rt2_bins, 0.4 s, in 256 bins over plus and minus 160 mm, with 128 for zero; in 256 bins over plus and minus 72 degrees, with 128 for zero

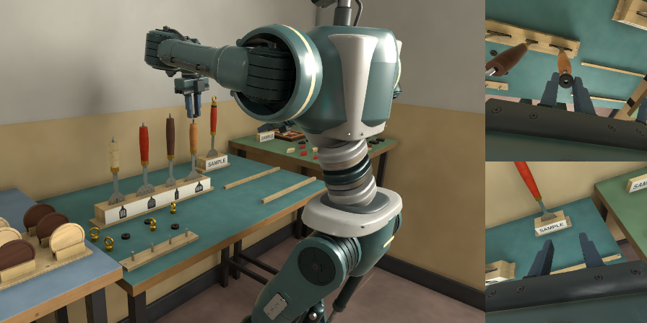R 474 -331 207, 87 -7 -50, -9 -100 0, 42. L 544 -22 288, 0 -9 -100, 1 -100 9, 23. Base. Camera -373 782 502, 62 -72 -30, -75 -66 4

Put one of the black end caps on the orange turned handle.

0 128 128 128 128 128 128 157 130 128 121 128 128 128 254 128 128 128
